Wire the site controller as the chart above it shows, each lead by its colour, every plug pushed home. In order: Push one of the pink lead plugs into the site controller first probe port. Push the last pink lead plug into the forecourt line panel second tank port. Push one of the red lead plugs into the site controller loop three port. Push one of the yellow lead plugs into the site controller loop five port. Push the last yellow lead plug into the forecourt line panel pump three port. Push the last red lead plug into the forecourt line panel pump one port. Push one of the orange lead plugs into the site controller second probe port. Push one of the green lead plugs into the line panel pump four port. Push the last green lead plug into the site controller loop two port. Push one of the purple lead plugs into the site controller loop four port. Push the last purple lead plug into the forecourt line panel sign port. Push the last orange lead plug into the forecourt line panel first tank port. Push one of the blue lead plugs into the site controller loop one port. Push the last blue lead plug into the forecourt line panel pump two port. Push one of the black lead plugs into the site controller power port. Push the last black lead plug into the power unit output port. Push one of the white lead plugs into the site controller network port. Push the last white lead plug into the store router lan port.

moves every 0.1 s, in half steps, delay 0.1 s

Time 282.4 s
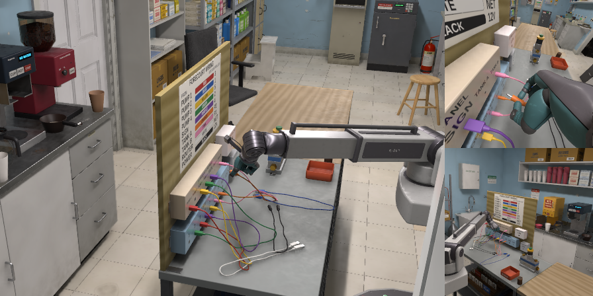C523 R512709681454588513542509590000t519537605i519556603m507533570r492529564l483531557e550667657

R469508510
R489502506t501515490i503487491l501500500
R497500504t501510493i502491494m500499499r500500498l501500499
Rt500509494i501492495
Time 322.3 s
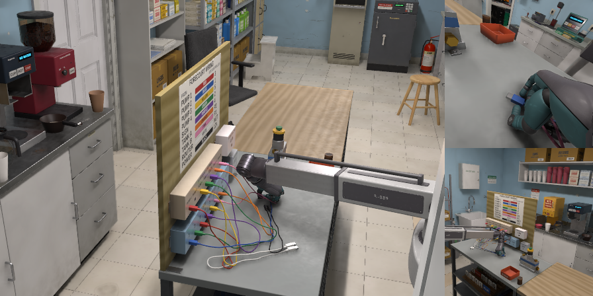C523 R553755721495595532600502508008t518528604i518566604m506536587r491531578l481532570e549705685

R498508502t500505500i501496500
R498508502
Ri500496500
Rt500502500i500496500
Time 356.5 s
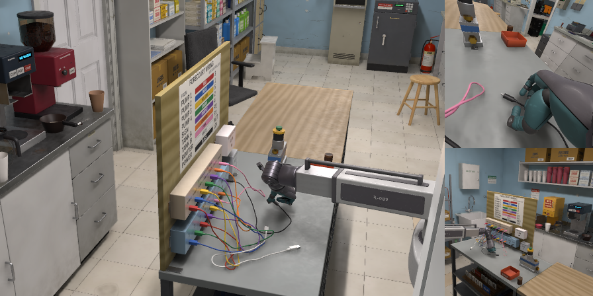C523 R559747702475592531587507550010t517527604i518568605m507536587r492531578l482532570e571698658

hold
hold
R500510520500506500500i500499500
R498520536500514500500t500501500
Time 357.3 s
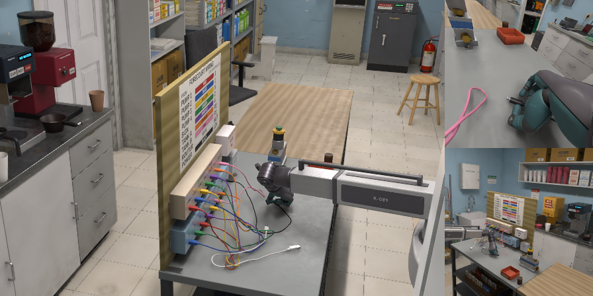C523 R559753708478592533591507541007t517529604i518565605m507536586r491531578l482532570e567703664

R500514502i500501500
R500514500i500498500
R498512500t500504500i500496500
R496510499t500505499i500496500
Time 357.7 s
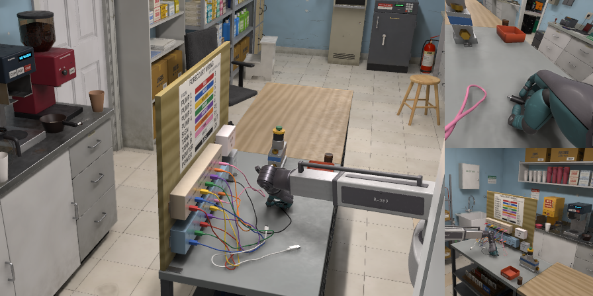C523 R559755708478592533591507541004t517530604i518562603m507536587r491531579l481532571e567705664

Ri500497501
R498508502t500503500i500497501
R498508502
Rt500501499i500499500
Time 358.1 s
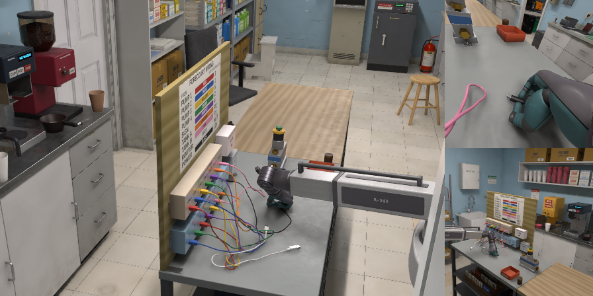C523 R559755708478592533591507541000t518534603i519558603m507536587r491531579l481532571e567705664

Rt500508496i501493496m500499497r501499496l501500497
Rt501515492i503487492m500498496l502499496
Rt501516491i503486491m500498496r501499496
Rt501517491i503484490m500498496r500499496l502500496
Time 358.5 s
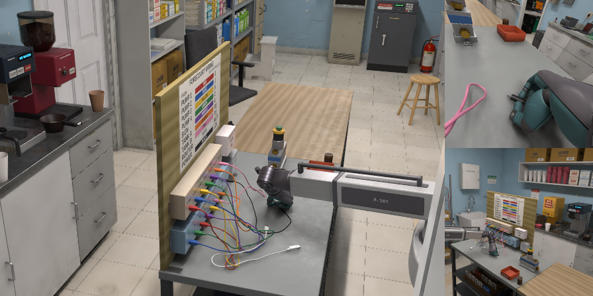C523 R559755708478592533591507541000t519536603i519557602m507534583r492531575l483531567e567705664

R500498502t501517490m500498496r500499496l502500496
R500490502i503484490m500499496r500499496
R498484502t501518488m500499496r500499496l501499496
R498480500t501514490i502489493m500499496r500499496l500499496
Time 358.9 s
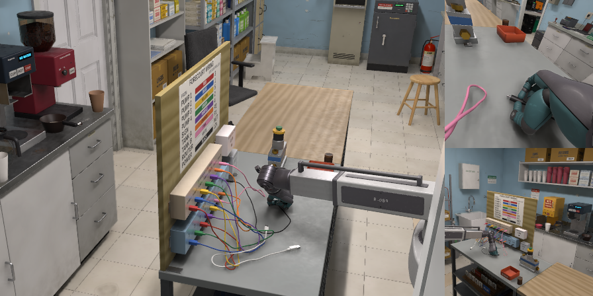C523 R559753708478592533591507541000t518536605i520556602m507533579r492529571l484531562e567704664

R500476500t501509493i501493496m500499496r500499496l500499496
R500470502t501508494i501494497m500499496r500499496l500500497
R500462502m500499496r500499496
R498460500m500500497r500500496l500501499
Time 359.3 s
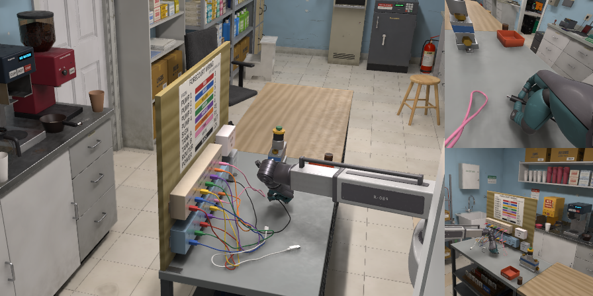C523 R559747708478592533591507541000t518537605i519557603m507531574r492528567l483530558e567698664

R498474500
Rm500501498
hold
Rm500501498r499501498
hold
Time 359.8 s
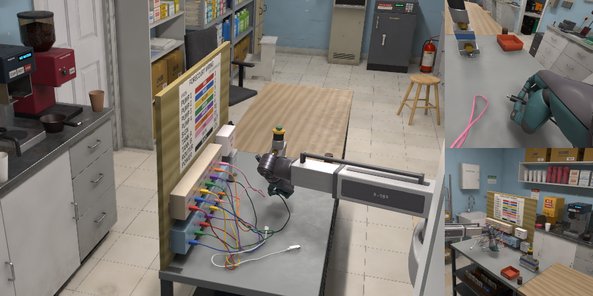C523 R559743708478592533591507541000t518536605i519557603m507533570r492529565l483531557e567695664

hold
R503486525
R505472554
R496470577500496500500
R481476590502490500500t501509493i501492495
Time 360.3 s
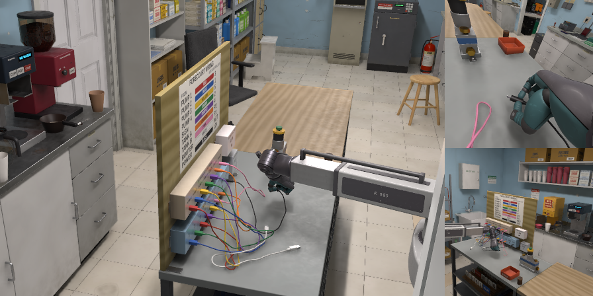C523 R559739716478592533591507541000t518537605i519557603m507533570r492529564l483531556e567691673

R468486591504480501500
R463494588505470503500t501511492i502490494
R465498577507464504500t502512491i503489493
R472500566509462506500t502514489i503487492
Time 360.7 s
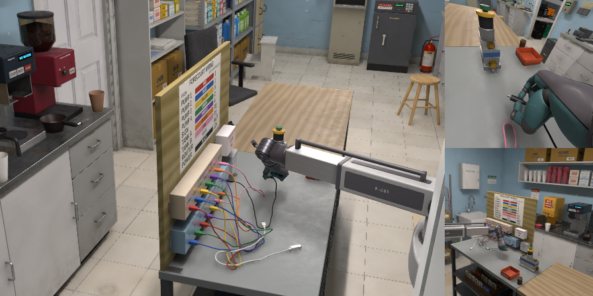C523 R552737736471591530582507557000t518537604i519557603m507533570r492529564l483531556e566690688

R474500556507462506500t502516488i503486491
R477500550507464506500t502518487i504484489
R476502544507462508500
R476504538505462507500r500500498
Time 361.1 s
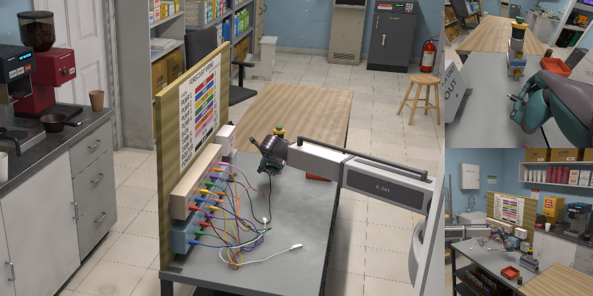C523 R546736748460588525563507577000t519537604i519556603m507533570r492529564l483531556e571692696

R471506529505462507500t501518486
R467508522505464507500
R457512518505468507500
R449514518503476507500
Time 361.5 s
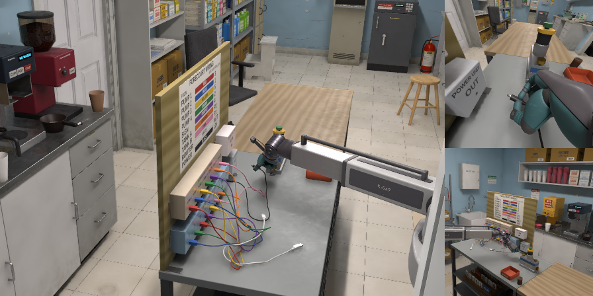C523 R539738754450586515539507592000t519537604i519556603m507533570r492529564l483531556e573694702

R446512515501486504500
R450510512
R466506507t501516487i503487491
R485502503t501511491i502491495l501500500
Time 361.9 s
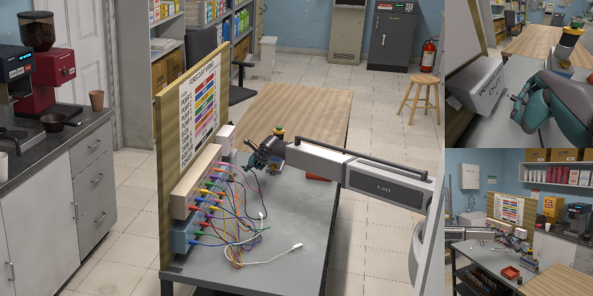C523 R529740757447584511531507595000t519537604i519556603m507533570r492529564l483531556e567697706

Rt500508493i501493497
Ri501493497
hold
Rt500507494i502492495
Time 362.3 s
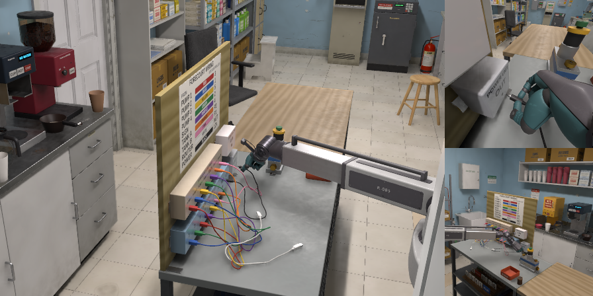C523 R528740757447584511531507595000t519537604i519558604m507533570r492529564l483531556e566697706

hold
hold
hold
R498498502497498493500
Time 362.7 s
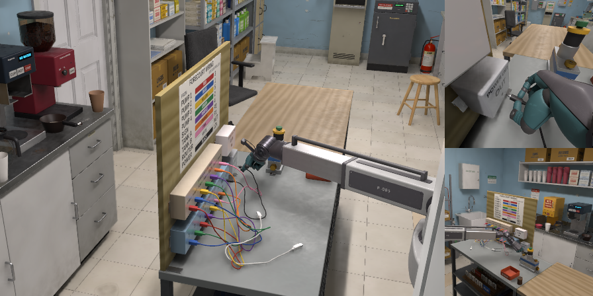C523 R528740757447584511531507595000t519537604i520558604m507533570r492529564l483531556e566697706

R496498501497496487500
R493498503497494485500
R493498503497496487500
R491498502497498493500
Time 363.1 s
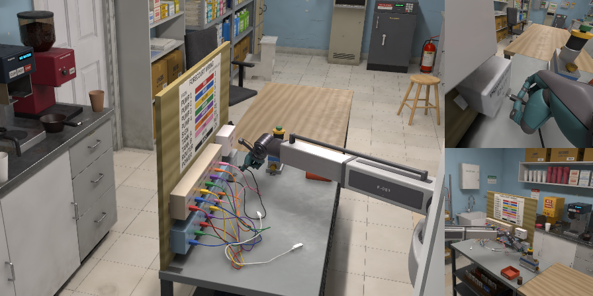C523 R527740757454589508528506596000t519537604i520558604m507533570r492529564l483531556e563694709

R491498502
R491500502
R491500502
R494500501
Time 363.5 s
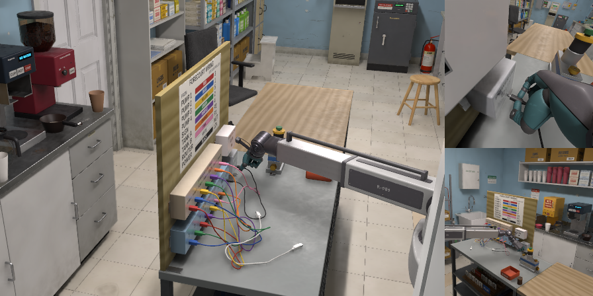C523 R526740758456590507528507596000t519537604i520558604m507533570r492529564l483531556e561694710

R496500501
R496500501t500509493i501490494l500500501
Rt500511492i501488492
Rt500513491i500487491
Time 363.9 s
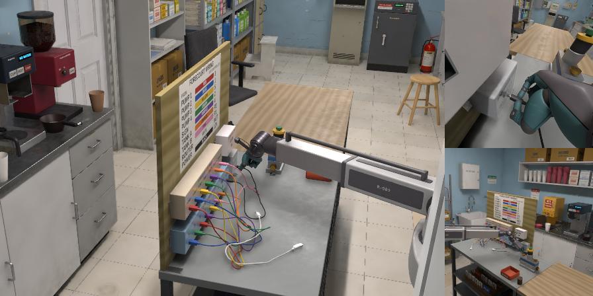C523 R525740758456590507528507596000t519537604i522557604m507533570r492529564l483531556e561694710

Rt501515489i500486490l501500501
Rt502516488i502485490
Rt502517487i502484489
Ri503485490
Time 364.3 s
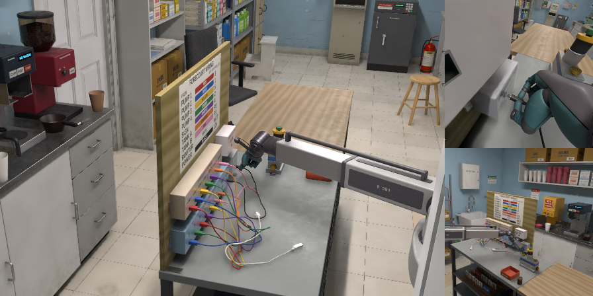C523 R525740758456589507528507596000t518537604i519556602m507533570r492529564l483531556e560694710

R498500502
R493498503502502502500
R489498502501502506500
R487500501502504509500
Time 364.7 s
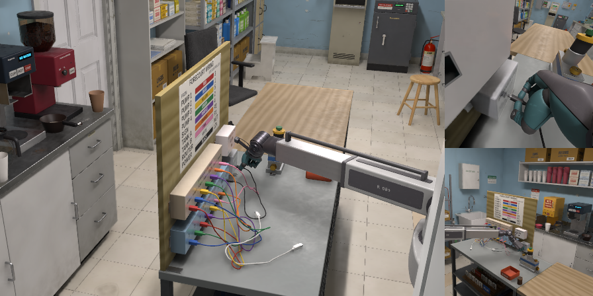C523 R524740758455589508529506596000t518537604i520556603m507533570r492529564l483531556e560694709

R485500503504506511500
R483502503503506513500
R481502502503506513500
R481502504505506513500
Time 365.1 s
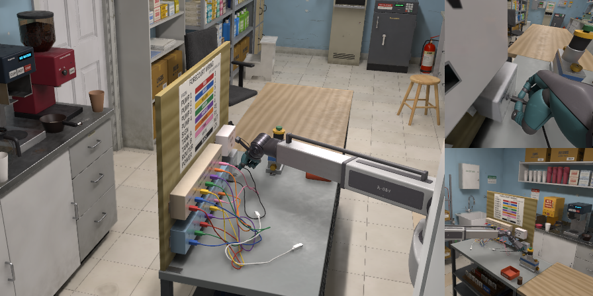C523 R523739758448584512532507595000t516537604i520557603m507533570r492529564l483531556e561696708

R481502502505504513500
R481504502502502509500t504516488i503484489
hold
hold
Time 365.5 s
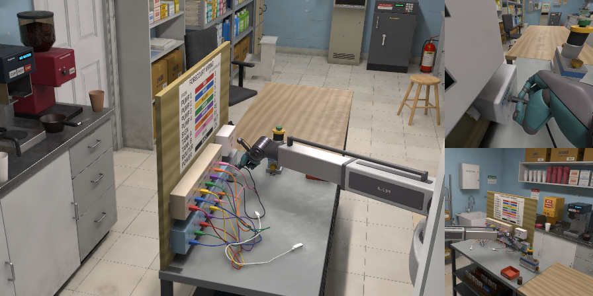C523 R522739759442580515534507594000t514538604i519557603m507533570r492529564l483531556e562698707

hold
R494506501500494500500t503509496i501491495r500500499
R500504500502490500500t501500500i500499500r500500501l500500501
R500504500500492498500t500499500i500501500r499500500l499500500
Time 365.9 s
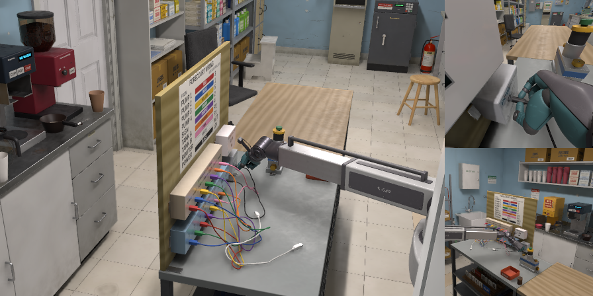C523 R522739759441579514531506595000t514538604i519558603m507533570r492529564l483531556e564698707

R498506500r500500499l500500499
Rt499499500i500501500r500500499l501500500
Rt500498500l501500500
Rt500494501i500505502m500500501r500500501l500500501
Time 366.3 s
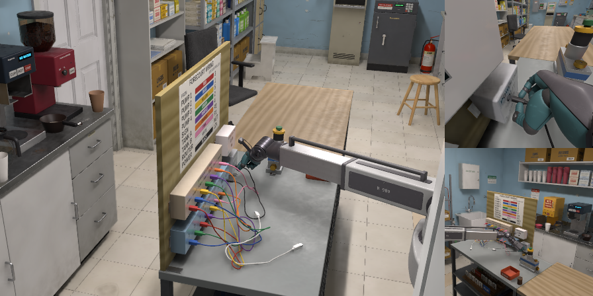C523 R522739759441580513529506595000t514536604i519559603m507533570r492529564l483531556e564698707

Rt502491499i499509502m500502505r500501507l500500506
Rt503491501i498511502m500501510r500501506l500500510
Rt503496500i499505501m500502509r500500506l500500506
Rt502499500m499502508r499501507l500501508
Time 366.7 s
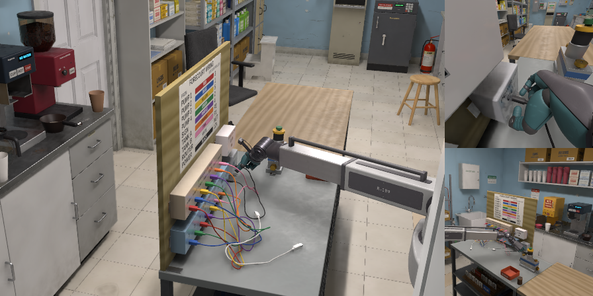C523 R522740759441580513529506595011t516526605i518570605m507534578r492529571l482531563e564698707

Rm499502507r499502506
Rl500501506
Rm500501504r500501502l500501502
Rm500501503l500501502
Rm500501504
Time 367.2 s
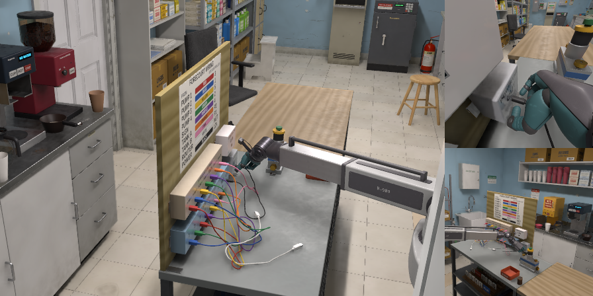C523 R522739759441580513529506595011t517527604i518569605m506536585r491531578l482532570e564698707

hold
Rm500502504
R509490498
R528468492
R545462471500508500500m500500499
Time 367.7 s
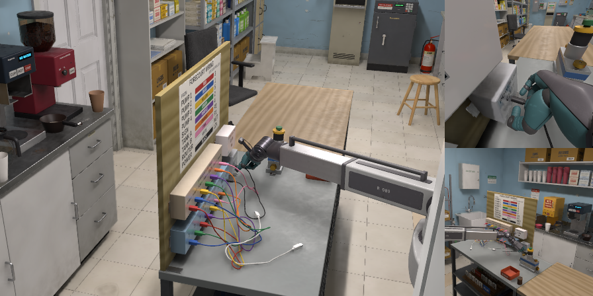C523 R524738758441580513529506595011t517527604i518569605m506537588r492531578l482532570e567695706

R554472438499522496500
R551488415499530494500
R543500403499534494500m500499499
R540508398497536493500
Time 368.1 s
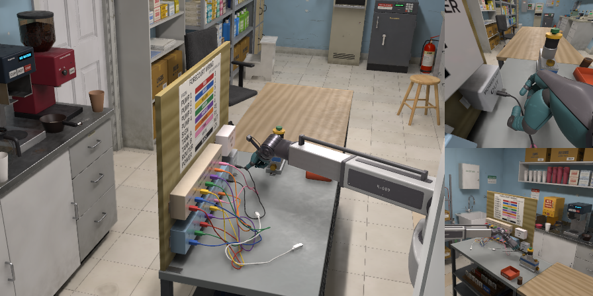C523 R535733744446581522545506589011t517527604i518569605m506537587r492531578l482532570e571692687

R538510400497534493500
R538510400497534493500
R538508400495536493500
R538508400495536493500
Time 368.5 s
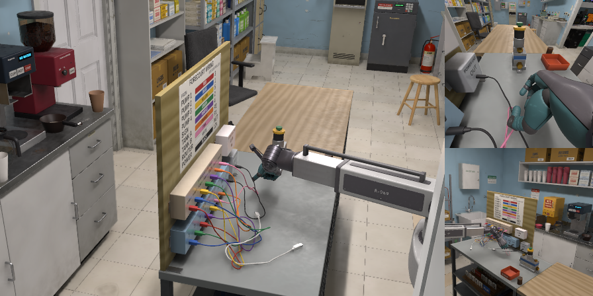C523 R544734722457584533567505574011t517527604i518569605m506536587r492531578l482532570e570692666

R538510400495534493500
R534510399493534492500
R530510398493534494500
R510510402493536494500
